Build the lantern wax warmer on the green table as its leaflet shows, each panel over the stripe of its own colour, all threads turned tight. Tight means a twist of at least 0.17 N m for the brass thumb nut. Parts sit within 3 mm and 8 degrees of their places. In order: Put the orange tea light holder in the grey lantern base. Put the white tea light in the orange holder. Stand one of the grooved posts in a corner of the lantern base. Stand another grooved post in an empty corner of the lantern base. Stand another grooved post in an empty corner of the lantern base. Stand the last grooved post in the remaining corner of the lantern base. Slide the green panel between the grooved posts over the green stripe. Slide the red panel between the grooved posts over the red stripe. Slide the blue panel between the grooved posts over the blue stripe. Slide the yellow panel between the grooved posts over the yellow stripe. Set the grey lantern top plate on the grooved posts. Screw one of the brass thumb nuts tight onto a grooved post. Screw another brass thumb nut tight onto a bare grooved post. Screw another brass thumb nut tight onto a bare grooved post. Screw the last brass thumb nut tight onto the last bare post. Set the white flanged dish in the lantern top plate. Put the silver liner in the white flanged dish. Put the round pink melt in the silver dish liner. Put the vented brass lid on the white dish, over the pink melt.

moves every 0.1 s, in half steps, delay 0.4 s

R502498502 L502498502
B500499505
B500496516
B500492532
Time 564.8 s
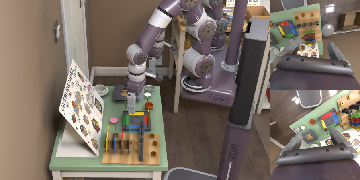C534 R528738644500600500468500405094e567628666 L505731560500600500468499405094e548623582

B500488547
B500485559
B500483567
B501482571
B501482570
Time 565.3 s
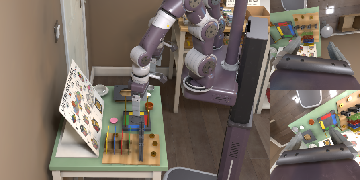C534 R528738641500600500477500403094e565628666 L512731555500600500476500403094e553623581

B501484565
B500486556
B500489543
B500493528
B500497513
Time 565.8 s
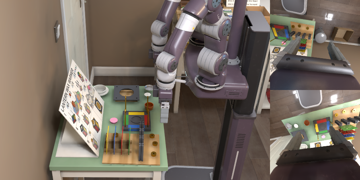C534 R530738632500600500502500400094e560628665 L537730545500600500501500400094e570623580

hold
R500500500
hold
hold
hold
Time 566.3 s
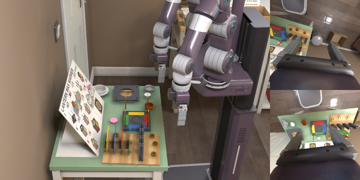C534 R532738629500600500511500401094e559628665 L546730543500600500510500401094e576623581

R502502504 L502502504
R502516502e500516500 L502516502e500518500
R500534502e500534500 L500532502e500534500
R500546502e498546498 L500544502e498544498
R500548502e496546496 L500548502e496544496
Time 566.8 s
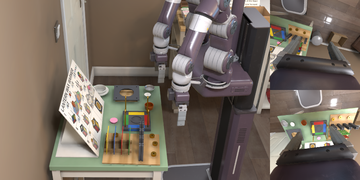C534 R532738629500600500511500401094e559628665 L546731543500600500510500401094e576623581

R502546502e498544496 L502546502e498544496
R502542502e500542500 L502542502e500542500
R502536502e502540502 L502536504e502540502
R502528504e506536508 L502526504e506538508
Re506522506 L502512502e506522506
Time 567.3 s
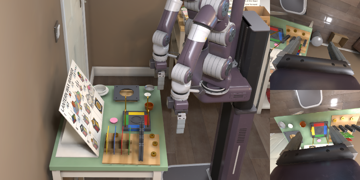C534 R532750629500600500511500401094e558639664 L546743543500600500510500401094e575634580

R500502502
R500498500 L500498502
hold
hold
R497514516500490500468 L487504516500500500460
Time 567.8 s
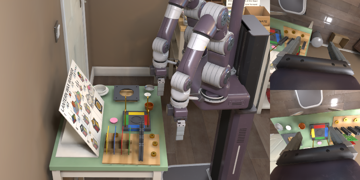C534 R532756629500600500511500401094e559646665 L546748543500600499510499401094e576641581

R491530528500478500500 L473508531500502500460
R486546542500462500500 L450516548500506500476
R482556549500448500500 L434522563500506500500
R480560551500440500500 L421526575500508500500
R482558551500438500500 L417526577500510502500
